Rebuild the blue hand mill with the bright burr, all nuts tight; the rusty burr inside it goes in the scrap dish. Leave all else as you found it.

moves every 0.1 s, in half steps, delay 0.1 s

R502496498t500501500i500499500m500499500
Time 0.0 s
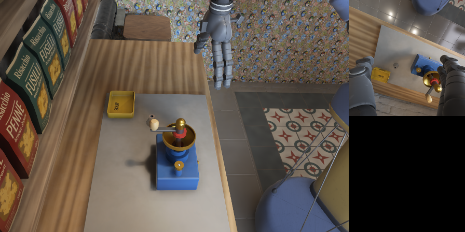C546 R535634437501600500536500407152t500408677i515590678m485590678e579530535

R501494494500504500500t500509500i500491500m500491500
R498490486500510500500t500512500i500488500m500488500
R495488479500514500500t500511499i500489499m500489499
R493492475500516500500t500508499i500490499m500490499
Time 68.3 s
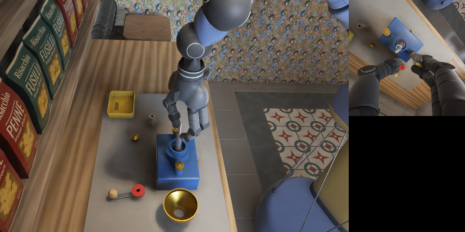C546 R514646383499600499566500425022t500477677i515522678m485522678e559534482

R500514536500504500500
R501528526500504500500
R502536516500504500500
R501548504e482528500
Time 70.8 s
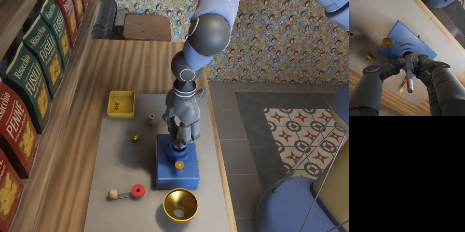C546 R514669392500600500562499422004t500486676i515513678m485513678e552546488

R504424499
R504418499
R502416498502500500500
R502416498e523460493
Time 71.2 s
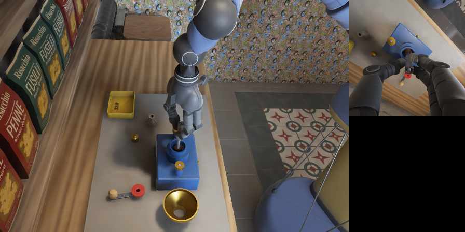C546 R514656392500600499562499422003t500486676i515512677m485513678e556539489

R504416499e525460493
R502422500e523466495
R495444507500492500500e516478498
R483472520500482500500
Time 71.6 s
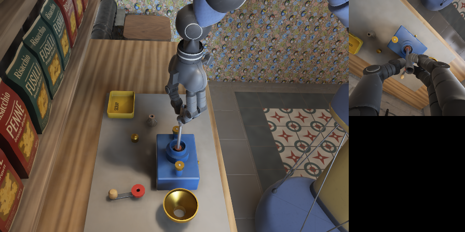C546 R514638392500600500563500422003t500487676i515512677m485513678e563529489

R471516541502464500500
R457548555502448500500
R454572561500434500500
R456582559500424500500e472552535
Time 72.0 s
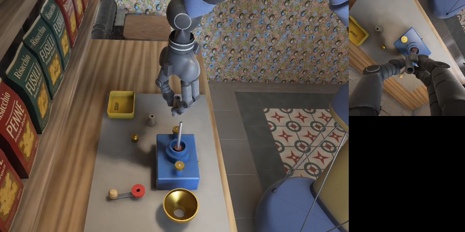C546 R506643401500600500583500444003t500487676i515512677m485513678e561532494

R461590554500418502500e468558530
R462594548500416502500e471554523
R467596542500418502500e462576530
R473600539500418502500e458594533
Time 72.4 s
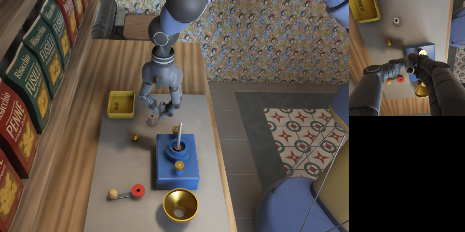C546 R498661411501600500600499492003t500487676i515512677m485513678e557541498

R478604534500422502500e460598531
R481604526500428502500e465590520
R490596515500444502500e468590516
R497582506500460502500e474576511
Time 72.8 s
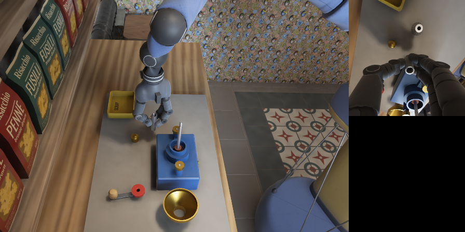C546 R492686419501600500586499551003t500487676i515512677m485513678e547563505

R502554502500478502500e483550504
R502528498
R502508498
hold
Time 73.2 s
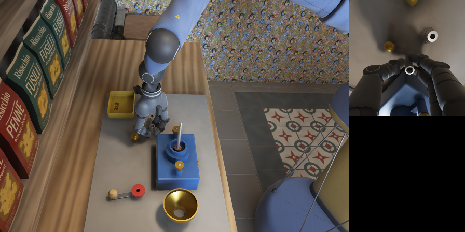C546 R492696420500600500578500562003t500487676i515512677m485513678e546569505

hold
Rt500505498i500496499m500495498
Rt500499500i500499500m500499500
Rt500499500i500501500m500502500
